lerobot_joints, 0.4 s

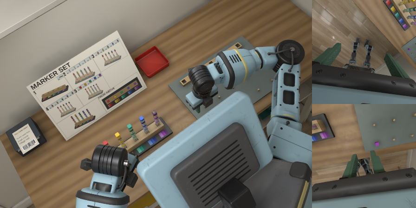R joints 126 81 -89 128 96 -96 77, 378 -372 164, 1 0 -100, -49 -87 0, 32. L joints 153 18 -81 85 -57 110 -103, 422 54 423, 0 0 -100, 0 -100 0, 110. Torso joints 390. Base. Camera 92 228 1481, 30 -36 -88, -89 -43 -13
{"right_j1.pos": 126.2, "right_j2.pos": 81.0, "right_j3.pos": -88.7, "right_j4.pos": 128.1, "right_j5.pos": 96.1, "right_j6.pos": -96.2, "right_j7.pos": 76.9, "right_grip.pos": 29, "left_j1.pos": 152.9, "left_j2.pos": 17.6, "left_j3.pos": -81.1, "left_j4.pos": 85.4, "left_j5.pos": -56.6, "left_j6.pos": 109.8, "left_j7.pos": -103.5, "left_grip.pos": 100, "t1.pos": 390.3, "forward.pos": 0.0, "left.pos": 0.0, "turn_left.pos": 0.0}

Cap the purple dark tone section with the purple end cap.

{"right_j1.pos": 116.8, "right_j2.pos": 92.1, "right_j3.pos": -93.8, "right_j4.pos": 133.7, "right_j5.pos": 86.4, "right_j6.pos": -86.3, "right_j7.pos": 71.5, "right_grip.pos": 29, "left_j1.pos": 152.9, "left_j2.pos": 17.5, "left_j3.pos": -81.1, "left_j4.pos": 85.4, "left_j5.pos": -56.7, "left_j6.pos": 109.8, "left_j7.pos": -103.5, "left_grip.pos": 100, "t1.pos": 390.3, "forward.pos": 0.0, "left.pos": 0.0, "turn_left.pos": 0.0}
